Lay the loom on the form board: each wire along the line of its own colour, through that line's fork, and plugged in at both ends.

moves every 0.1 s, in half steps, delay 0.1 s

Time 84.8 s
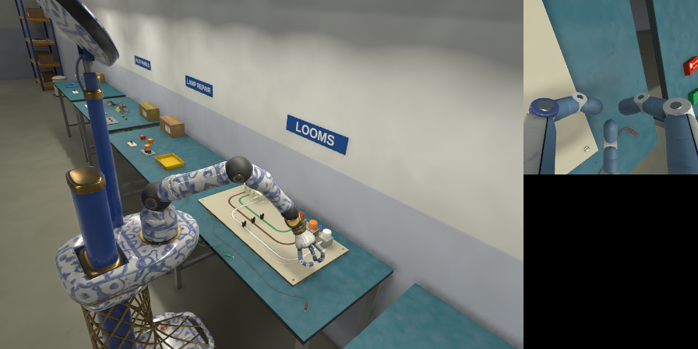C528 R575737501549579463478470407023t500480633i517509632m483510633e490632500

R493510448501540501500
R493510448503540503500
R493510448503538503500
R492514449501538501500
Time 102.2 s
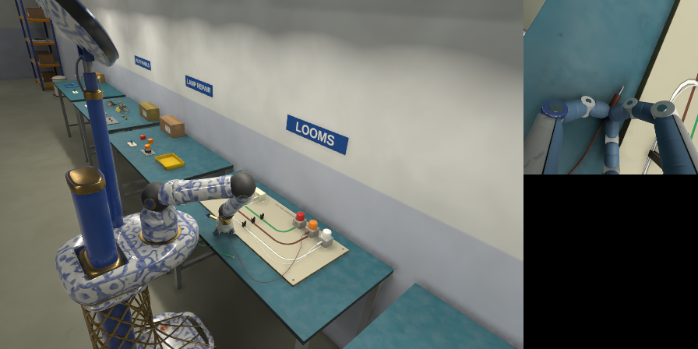C528 R470759579490584553577473558002t500490633i505503630m491507633e494644496

R500466500m508494493
R500474500i497498498m506495495
Ri496497498m507495495
Rt500507496i495497497m507495494
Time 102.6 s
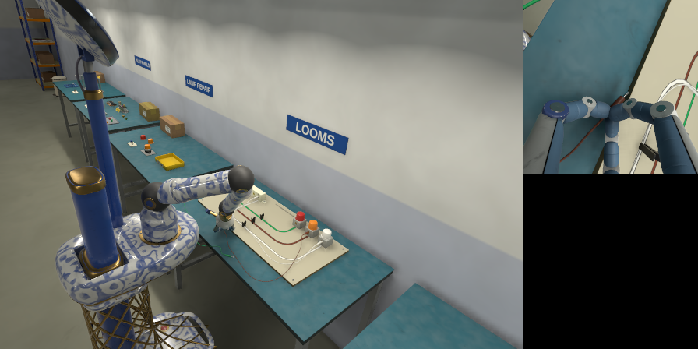C528 R470754579490584553577473558001t500491633i505503630m492506633e492639497

hold
R500498500
R506484500500502500500m508494494
R513468499500506500500
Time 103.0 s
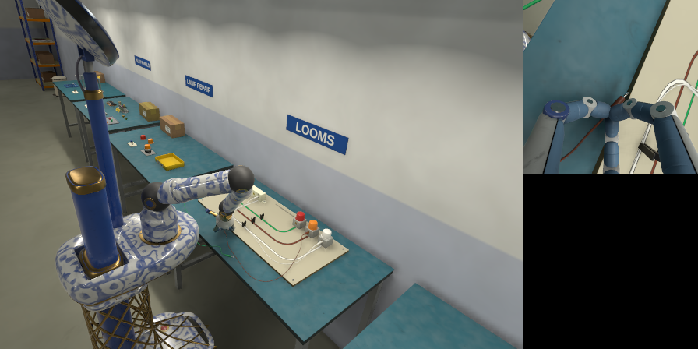C528 R471753579490584553577473558001t500491633i505503630m492506633e492637497

R520450500501510501500
R527436502501514501500t500507495
R533418502500518503500
R538406502500520503500i494496496m509493493
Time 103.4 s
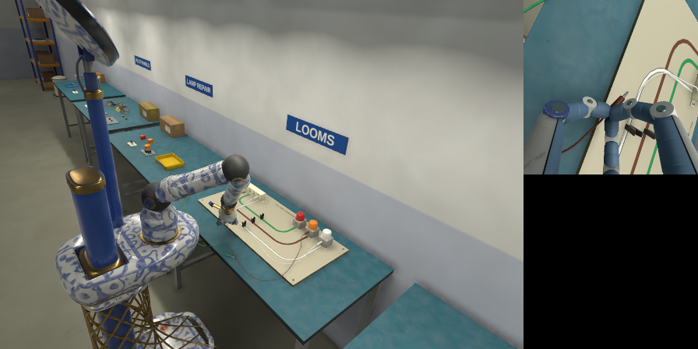C528 R476740579494584554583474550001t500491633i505503631m492506633e484622496

R541398502501520501500t500508494i493495495m510493492
R542398500503520500500t500509494i492494494m511492491
R542398503504522499500t500509493
R542398503506522497500e399422518
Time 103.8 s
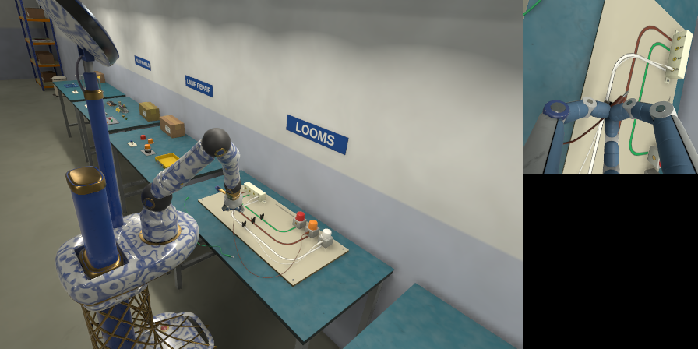C528 R485718580502583556589473536000t500491633i504503631m492506633e466601499

R544396502506522497500
R544398502506520497500
R544398502504520499500
R544398502504522499500
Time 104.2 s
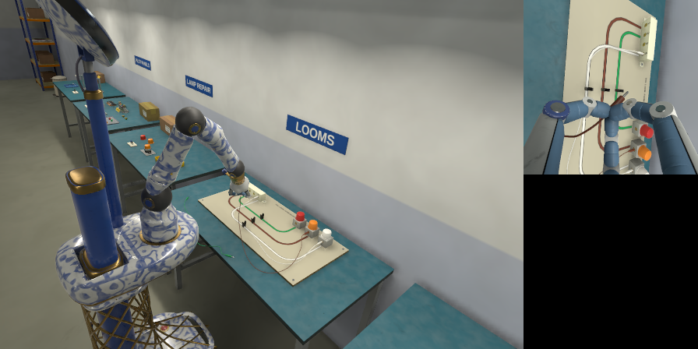C528 R494696580512581558593471522000t500491633i504503631m492506633e443588505

R542398503504522499500
R542398503504522499500
R544398502504522499500
R545396503504520499500
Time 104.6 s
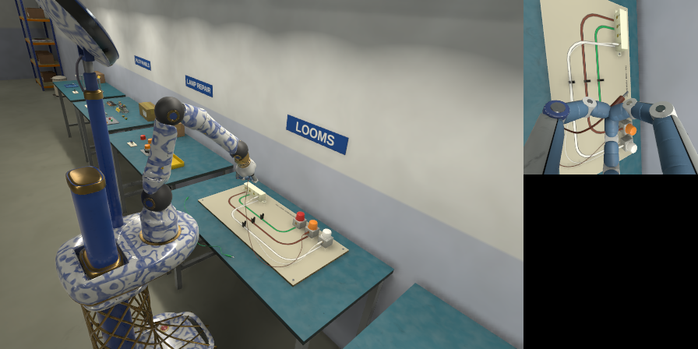C528 R502675580522579557595469506000t500491633i504503631m492506633e428584510

R544398502501520499500
R544398502501522499500
R542398503503522497500
R541398505503520497500
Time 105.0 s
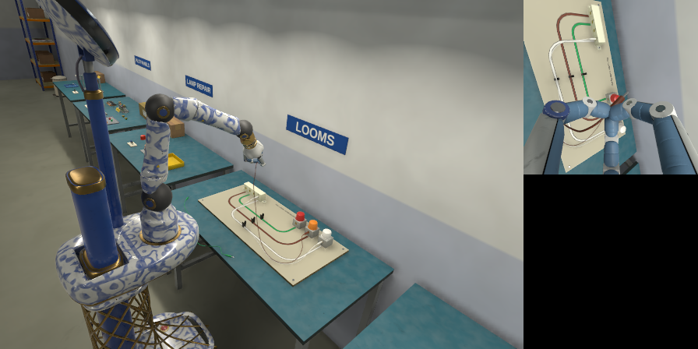C528 R510656581530578555595469493000t500491633i504503631m492506633e423583511

R544398505503520497500
R544398505504522499500
R542398512504522499500
R538404524503522497500
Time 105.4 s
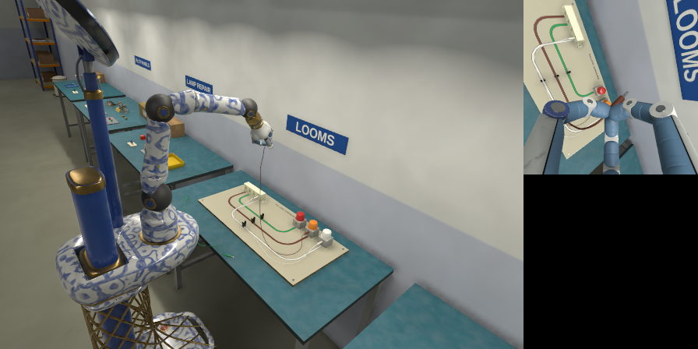C528 R520631582540577551592468476000t500491633i504503631m492506633e424584511

R525430551501522496500
R508464579503520497500
R488506593503518497500
R474542593503514497500
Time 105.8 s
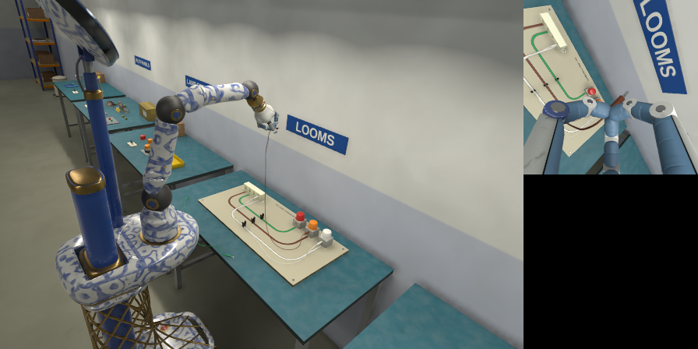C528 R523623596548576545587467463000t500491633i504503631m492506633e433585514

R464562586e521506521
R463568582501502499500e525508523
R467566575e524510527
R467562569e521512530
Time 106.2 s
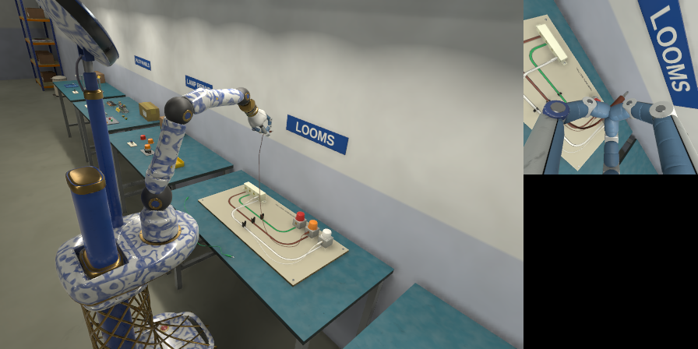C528 R516636613550575544585467459000t500491633i504503631m492506633e438587519

R468554559
R476544549
R481534541t500507495i494496496m508494493
R486528531
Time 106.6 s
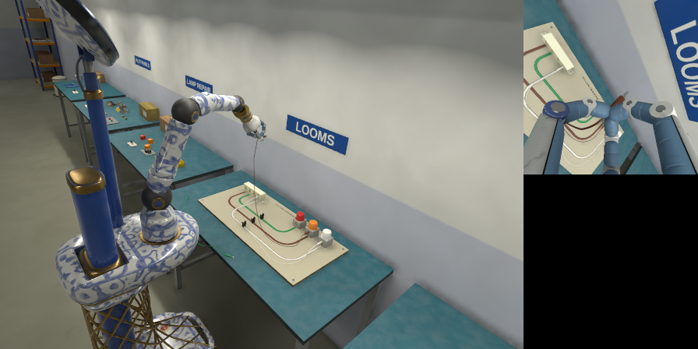C528 R511645623550575544585467459000t500491633i504503631m492506633e441589524

R490520521
R493512513
R497506506
hold
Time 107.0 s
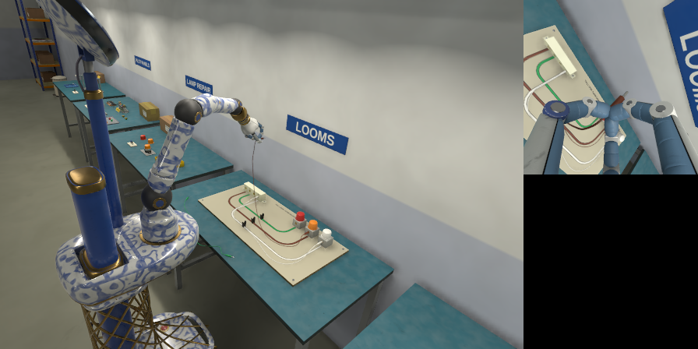C528 R509649627550575544585467459000t500491634i504503631m492506633e442590528

hold
hold
hold
R494502500
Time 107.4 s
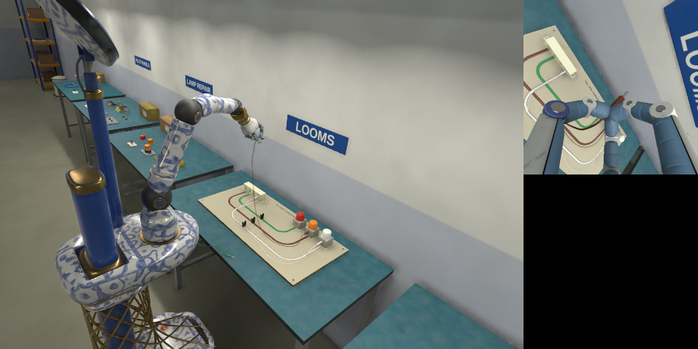C528 R509649627550575544585467459000t500491634i504503631m492506633e442590528

R492508500
R489510500
R489510500
R487510498
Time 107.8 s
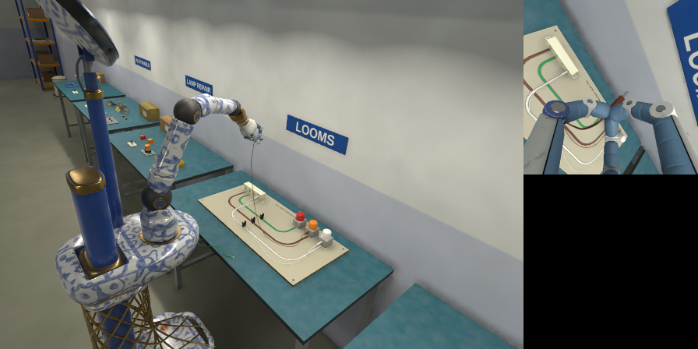C528 R507651627550575544585467460000t500491634i504503631m492506633e441590527

R487510498
R490510499
R492508500
R492508500
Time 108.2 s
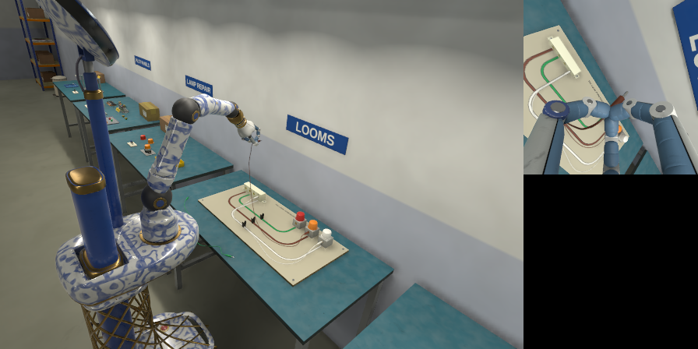C528 R505653627550575544585467459000t500491634i504503631m492506633e440590527

hold
hold
hold
hold
hold
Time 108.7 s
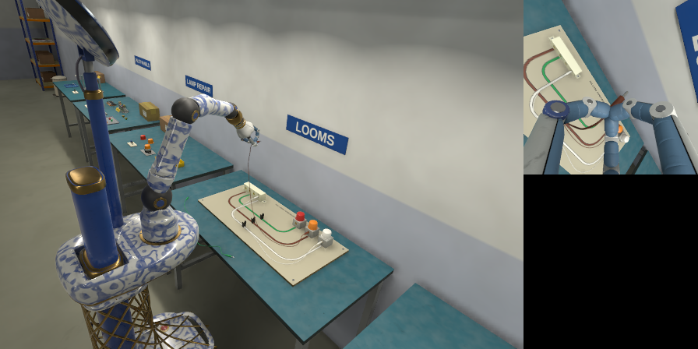C528 R504653627550575544585467459000t500491634i504503631m492506633e440589527

R500504503
R499508507
R500510508
R500510508
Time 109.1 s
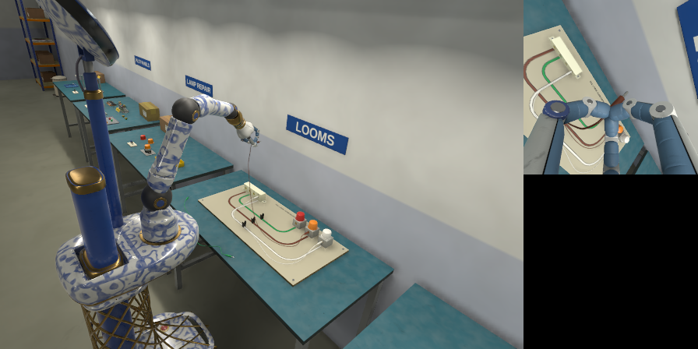C528 R504655628550575544585467459000t500491634i504503631m492506633e440590528

R500508508
R500508508
R500510508
R501510507
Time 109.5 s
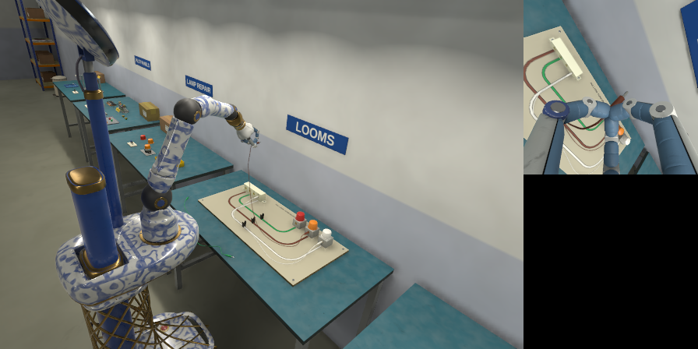C528 R504657630550575544585467459000t500491634i504503631m492506633e441591530

R501506507
R500506506
R496514510499500499500
R493524516
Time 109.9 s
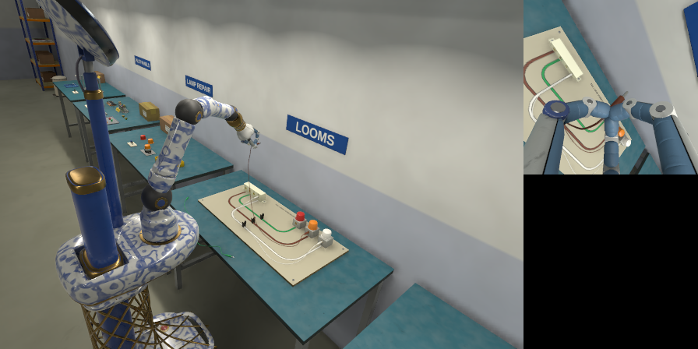C528 R504658631550575544585467459000t500491634i504503631m492506633e442591531

R493528518
R491528517
R490528518
R490530518
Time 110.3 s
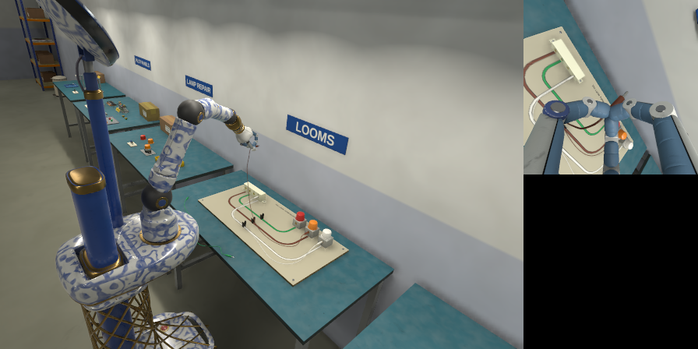C528 R502664635550575544585466460000t500491634i504503631m492506633e443594536

R483542520
R474556522e505514528
R464574529e504520538
R459592532
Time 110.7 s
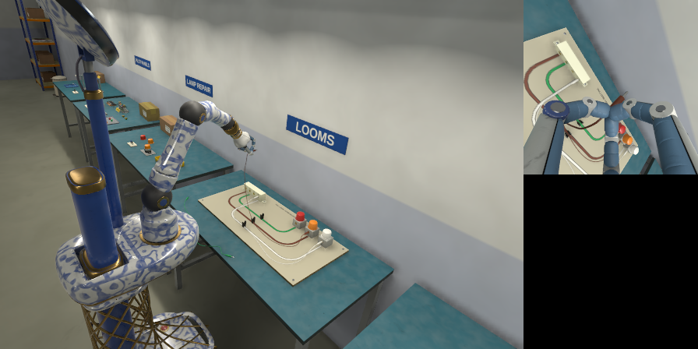C528 R498674640550575544585466460000t500491634i504503631m492506633e444597542

R456604532
R457602531t500508495m509494493
R459604529t500508494i493495495m510493492
R462604529t500509493i492495494m511493491e491548565
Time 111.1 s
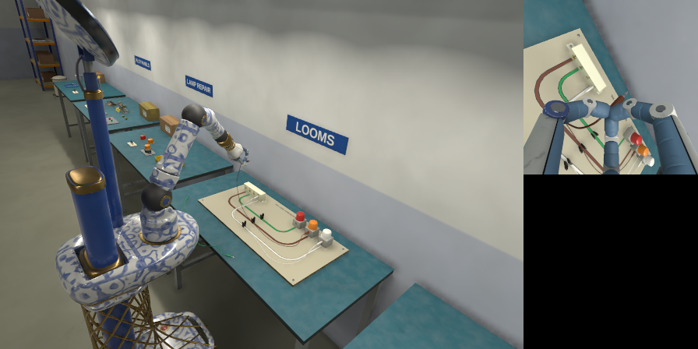C528 R489695647550575543585466460000t500491634i504503631m492506633e442604556

R463606531t500510493i491494493m511492490e492554566
R466604528e492558564
R467592524e507558550
R472580520500498500500e566570522
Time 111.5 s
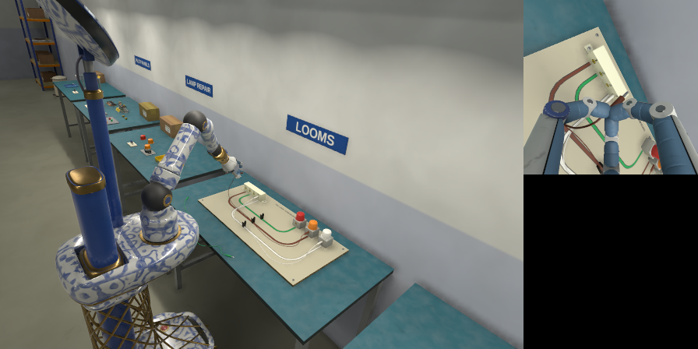C528 R483715652550575543585466460000t500491634i504503631m492506633e441613566

R477570520t500508494i493495495m510493492e606588505
R483576528503500500500i494496496m509494493e599608509
R483590537i493495495m510493492e563618522
R491592540t500509493i492495493m511492491e535612527
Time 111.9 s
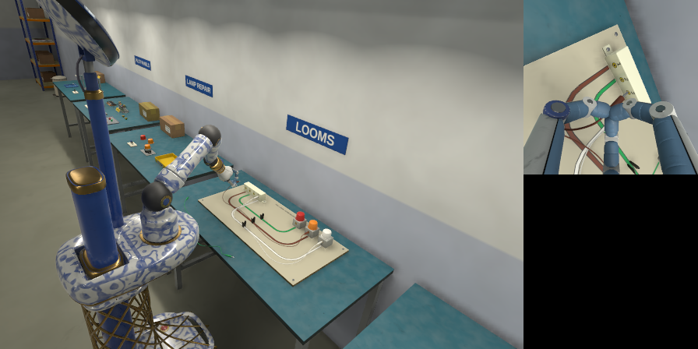C528 R478731657550575543585466460000t500491634i504503631m492506633e456631570

R508576537t500510493i491494493m512492490e513588524
R518550530e503560517
R520532523
R515514513
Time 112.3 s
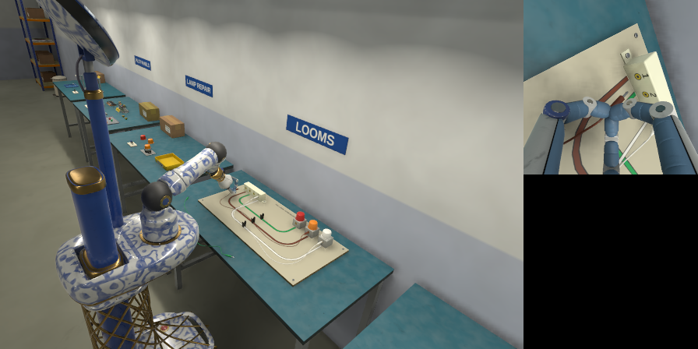C528 R479748665551575543585466459000t500491634i504503631m492506633e460652576

Rt500509494i493495495m510493492
Rt500507495i494496496m509494493
hold
R501500501
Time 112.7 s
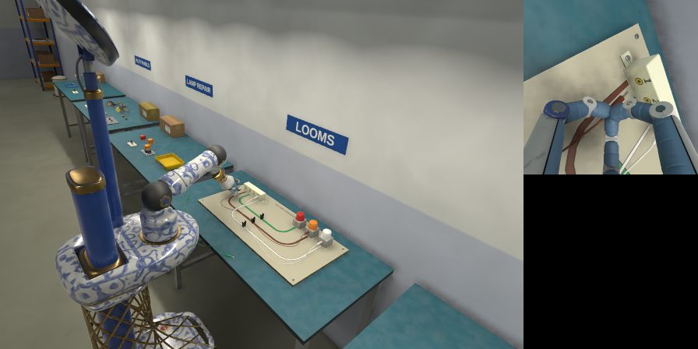C528 R480749666550575544585466460000t500491634i504503631m492506633e460652576

R507500507
R515498513
R521496516501500501500
R521496516
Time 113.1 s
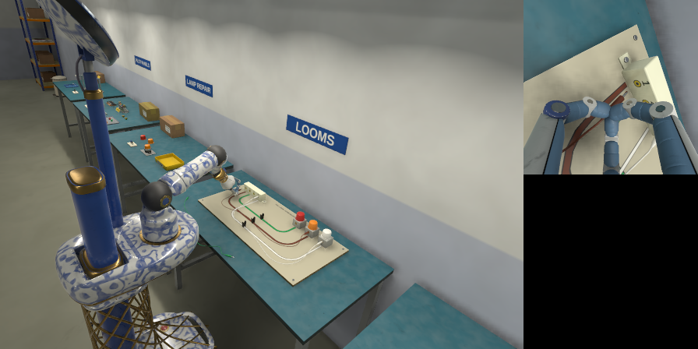C528 R483749668550575544585466460000t500491634i504503631m492506633e460654576

R515498513
R510500510
R508502506
R507504501
